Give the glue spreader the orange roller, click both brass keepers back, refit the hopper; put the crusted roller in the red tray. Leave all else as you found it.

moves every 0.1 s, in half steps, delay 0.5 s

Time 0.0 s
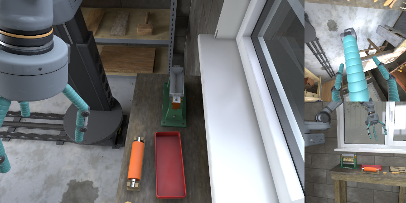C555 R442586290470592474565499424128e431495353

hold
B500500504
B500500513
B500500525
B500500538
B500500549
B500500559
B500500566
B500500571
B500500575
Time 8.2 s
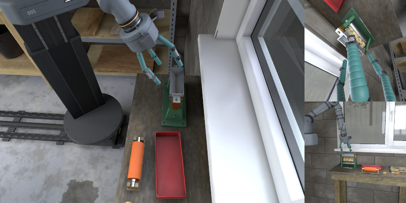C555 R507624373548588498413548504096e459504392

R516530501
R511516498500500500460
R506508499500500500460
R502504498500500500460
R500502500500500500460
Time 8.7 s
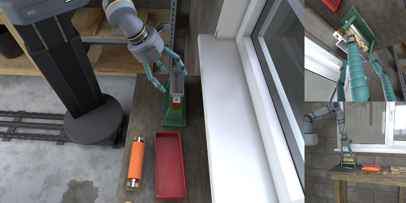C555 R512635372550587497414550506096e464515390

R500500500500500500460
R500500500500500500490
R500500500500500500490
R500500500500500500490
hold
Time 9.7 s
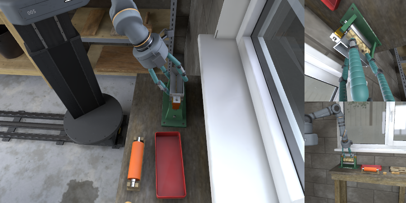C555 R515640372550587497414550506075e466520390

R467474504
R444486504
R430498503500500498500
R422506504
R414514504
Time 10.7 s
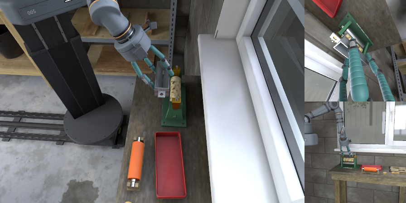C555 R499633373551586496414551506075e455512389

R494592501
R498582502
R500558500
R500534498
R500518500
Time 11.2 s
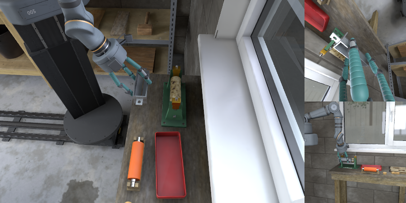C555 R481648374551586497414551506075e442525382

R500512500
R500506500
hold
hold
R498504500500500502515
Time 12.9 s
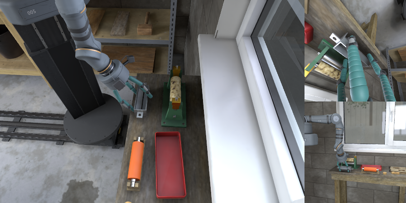C555 R480669374550587496414550507090e443546379

R502448513500500492460
R538456523499500484460
R569460533500500476460
R586462539499500471460
R594460542498498469500
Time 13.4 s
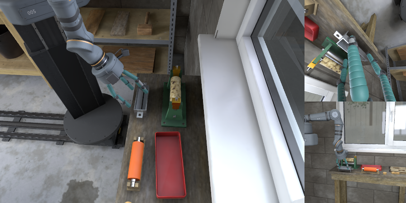C555 R475659374550587496414550506090e438536380

R596458542498500469500
R594458540498500469500
R581464535497500473500
R564472528498500477500
R539482518499500486500
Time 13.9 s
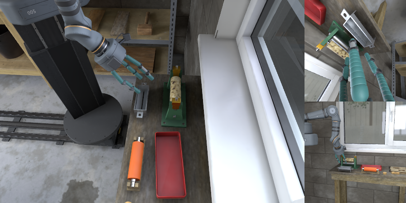C555 R487646381564577495423564506067e440530386

R521490508500500492500
hold
R502500500
hold
hold
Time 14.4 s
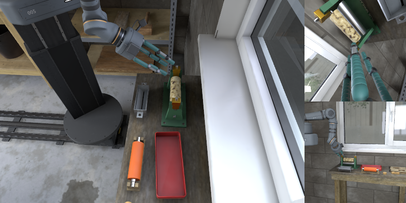C555 R510636391581559494441581505043e450534396

Re534506437
Re534506439
hold
hold
hold
hold
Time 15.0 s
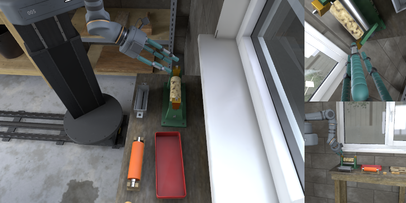C555 R512635392583556493444583504043e451535398

hold
hold
R503502496
hold
R500500500
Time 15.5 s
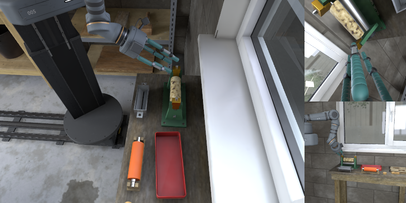C555 R512635392583556493444583504043e456535390

hold
hold
R511508498
R521514498
R531522498500498500500
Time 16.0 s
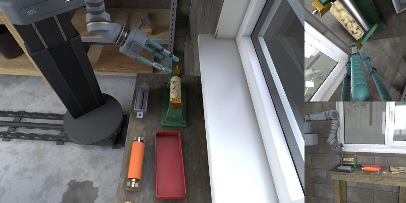C555 R513635392583556494444583504043e456535390

R535524496
R527518499
R516510501500500500460
R508506500498502500460
R504504499498502500460
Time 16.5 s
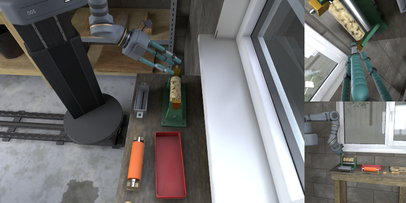C555 R516637391583556494444583504043e458537391

R502502500500500500462
hold
hold
hold
hold
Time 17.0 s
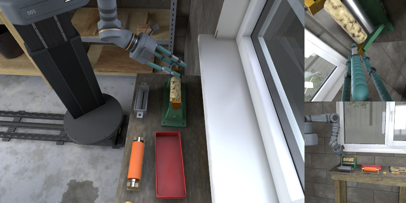C555 R521641391583556493445583504034e463541392

hold
R500492498
R500486498
R500480498
R498476500
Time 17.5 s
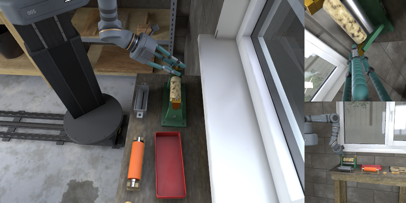C555 R521641391583556494444583504027e463541392

R498484500
R500486500
R500480500
R496474501
R482474511
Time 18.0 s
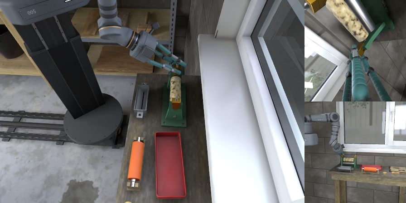C555 R521638391583556494444583504026e463539393

R466478520
R443492532e469502482
R424510539e459524470
R430538536
R446564529
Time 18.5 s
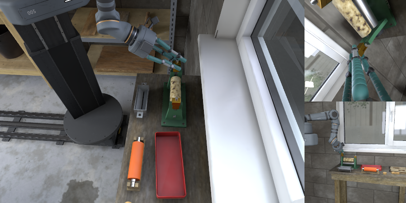C555 R521633391583556493444583504026e462534393

R470588519
R488600508
R496600499e501602482
R498588500e504586489
R498564500
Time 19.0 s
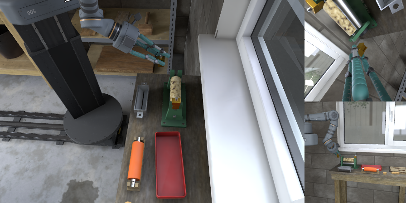C555 R504637400583555493445583504026e453537390

R498540502
R498524502
R500514500
R500506500
R500506500
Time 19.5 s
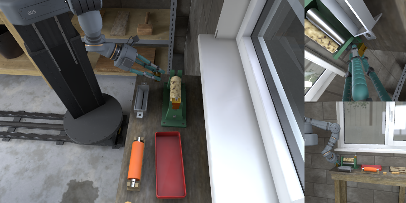C555 R502662401583555494445584504026e450565386

hold
hold
R500506500500500502517
hold
hold
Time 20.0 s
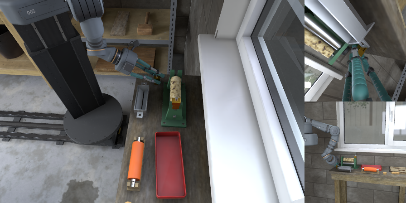C555 R502666401583555494445584504026e450571386

R500500498
hold
hold
hold
hold
hold
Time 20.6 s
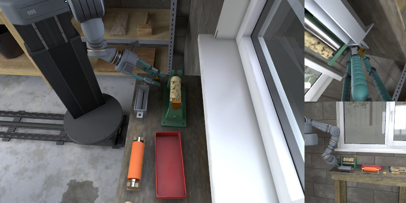C555 R502667401583555494445583504042e450571387

hold
R498498502
R497498504
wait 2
R494486501
R488470500
R478452498
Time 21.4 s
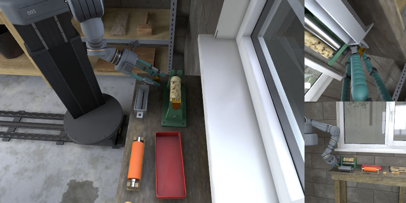C555 R501666401583555493445583504043e449571386

R475442493
R489446472
R508458447
R521464422
R528462404
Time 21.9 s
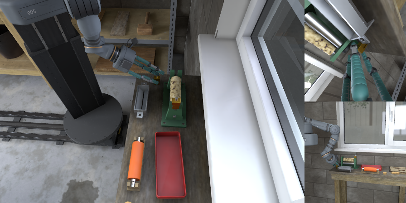C555 R499662401583556493445583504043e448568385

R529460400502500500500
R527460399
R527460399
R529460400
R526466413
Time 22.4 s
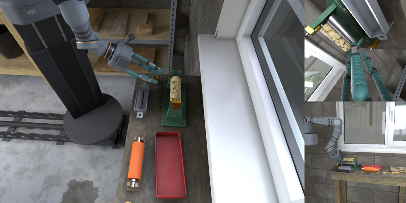C555 R500649388583556493445583504043e444553377

R521472429
R513480454
R506490477
R504496491
R501498496
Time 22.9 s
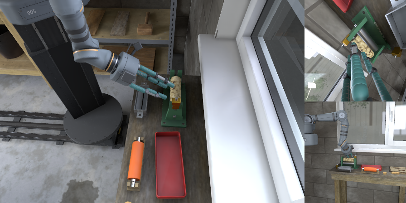C555 R508638361583556494444583504043e446539367

hold
hold
hold
hold
hold
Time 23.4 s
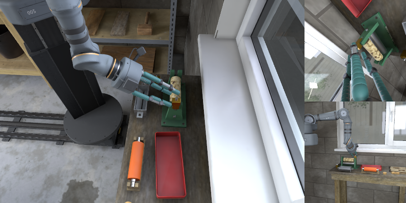C555 R510635352583556494444583504043e447535364

R508508500
R518518499502500502500
R529524499
R533526498500500502500
R527520499
R516510499500500500460
R506504499500500500460
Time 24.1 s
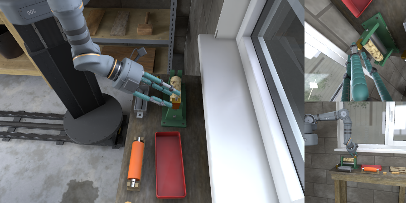C555 R511636352583556494444583504043e448536364

R502504500500500500460
R502502500500500500461
hold
hold
hold
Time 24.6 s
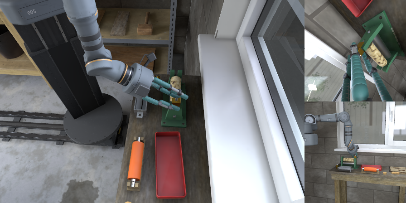C555 R518641351582557495443582505042e454541365

hold
hold
R502492500
R502486500
R502480500
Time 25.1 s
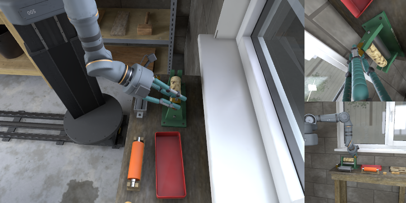C555 R518641351582557495443582505027e454541365

R502474500
R500480500
R500486500500500500500
R500480500
R496474499
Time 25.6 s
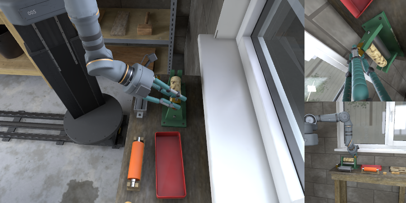C555 R518641351581558495442582505027e454540365

R481474494
R462476485
R436490472
R418508468
R424536470
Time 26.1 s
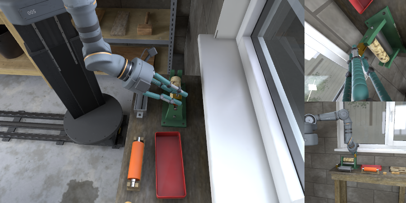C555 R518635351582557495443582505026e454535366

R443562477
R468586488
R487600495
R496600499
R500588500
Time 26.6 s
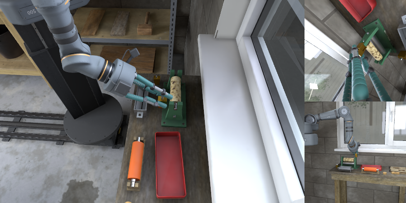C555 R503633345582557494443582505026e443532360

R500566500
R500540500
R500522502
R500514502
R500508500
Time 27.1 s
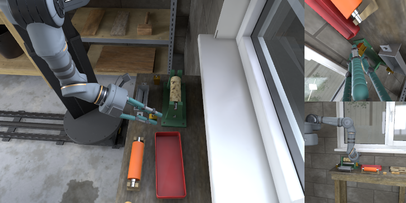C555 R497657343583556495444583505026e436555352

hold
hold
R500504500500500502517
hold
R500502500
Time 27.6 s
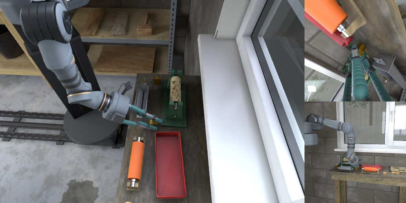C555 R497666343582557495444582505026e436565352

hold
hold
hold
hold
hold
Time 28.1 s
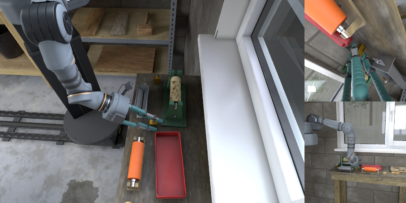C555 R497667343582557494443582504037e436566353

R494488501
R488474500
R480458500
R477446506500500500534
R490450519501500504500
R508462534502498511500
R531470555503498519500
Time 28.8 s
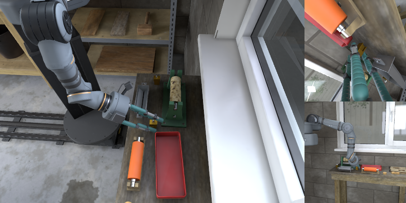C555 R497666343582557494443582504043e436565352

R544472571501500525500
R550470583501500527500
R550470583501500527500
R542476569502500523500
R533482553503500517500
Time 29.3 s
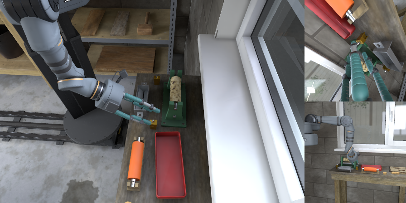C555 R494653347579560495440580505055e435550354

R520488532502500511500
R511494516
R505498507500500502500
hold
hold
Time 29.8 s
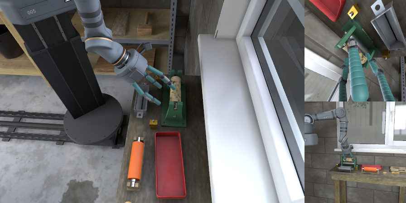C555 R505646367563577495423563506077e457530375

hold
hold
hold
hold
R506510499500498500500
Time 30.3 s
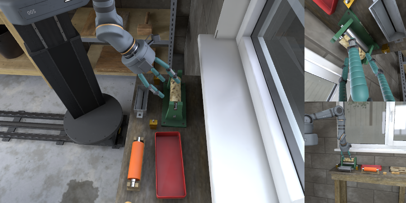C555 R508644372559581496419559506077e462526381

R515522497
R523534496502500500500
R527538497
R521530498
R512516500500500500460
R506508501500500500460
R502504500498500500460
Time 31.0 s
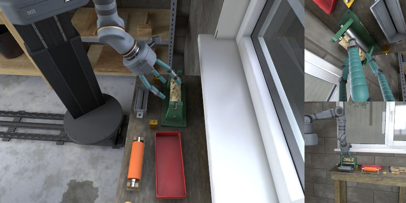C555 R510646372559581496419559506077e463528381

R502502498498500500460
R500500500500500500460
R500500500500500500490
R500500500500500500490
R500500500500500500490
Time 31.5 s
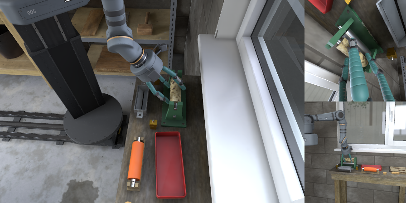C555 R515653371559581497419559507073e467535380

hold
hold
hold
R500484500
R500468500
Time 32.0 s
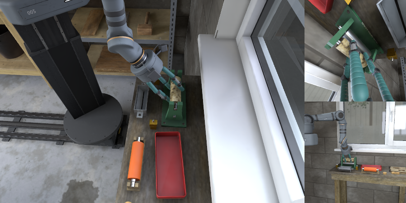C555 R515654371559581497419559506060e467535380

R502450498
R500440498
R496432489
R491436474500500500500
R486456444501498504500
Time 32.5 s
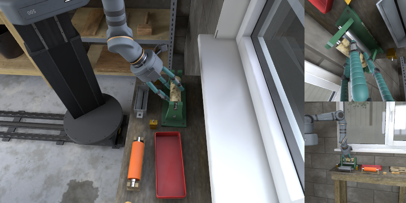C555 R515653372558581497419559506059e467534381

R481478417501496506500
R475494396501496506500
R472498389501498506500
R470498389499498506500
R470498391499498506500
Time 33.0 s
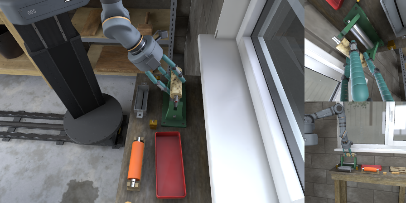C555 R514637369558581496419558506059e464519382

R470498389499498506500
R472500389499498508500
R475512392499498508500
R484528401499498508500
R498556422499498508500
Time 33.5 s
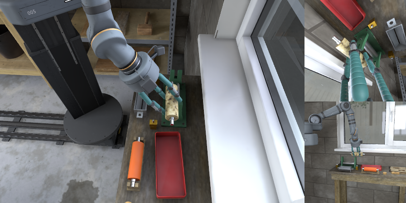C555 R508635342552586499414552504059e459517362

R512578445499498508500
R524582472499498508500
R524570490499498506500
R518546499
R508524501498500500500
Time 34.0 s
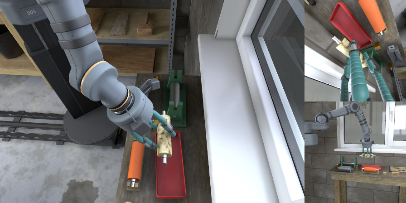C555 R501638313544590501410544501059e453523342

R504508501
hold
hold
hold
hold
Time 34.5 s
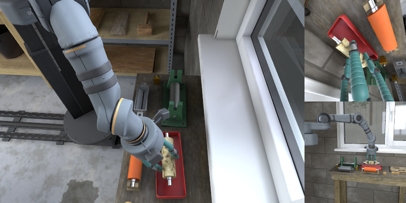C555 R505658305538593502407538499059e456545337

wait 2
R502512500
R504526501
R506536501500500500500
R506536499
R504528501
R502518500
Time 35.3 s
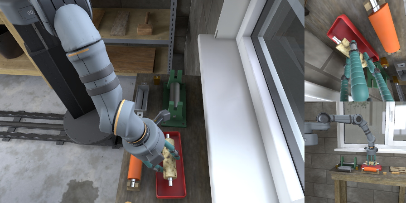C555 R506659305538593501407538499059e456546337

hold
R500500500
hold
R500498500
R500500500500500500510
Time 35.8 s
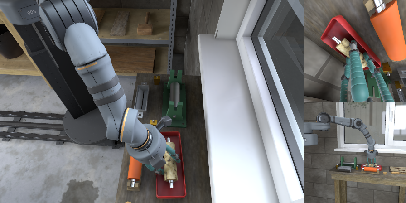C555 R507668306537593502407537499059e457556338

R500500500500500500508
hold
hold
hold
hold
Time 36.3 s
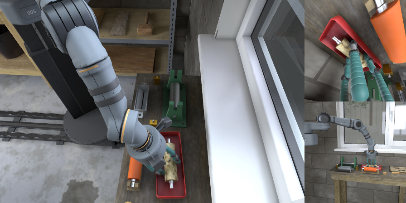C555 R507669306537593501407537499059e457557338

R498490502
R494474501
R486454499
R478440498
R465438500
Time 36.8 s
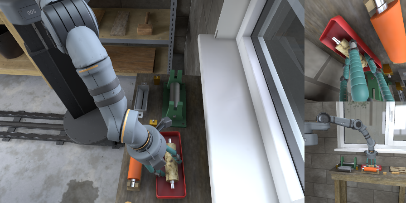C555 R507669306537593501407537499067e457557338

R453444501500502498511
R435468502501506494500
R418494503502508490500
R410508504502510488500
R410512504500510488500
